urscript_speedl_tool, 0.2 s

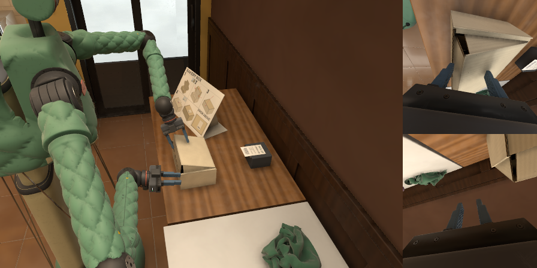R -88 919 874, 98 13 12, -11 -7 99, 30. L -98 954 1154, 36 88 -30, 93 -31 21, 71. Base. Camera 1895, 1 61 79, 100 -1 0

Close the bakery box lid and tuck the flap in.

speedl(in_tool([0.000, 0.000, 0.000, 0.00, 0.00, 0.00]), a=5) # right
rq_move(185) # right
speedl(in_tool([0.005, -0.020, 0.007, 0.55, -0.01, -0.22]), a=5) # left
rq_move(91) # left
set_base([0.000, 0.000, 0.00])
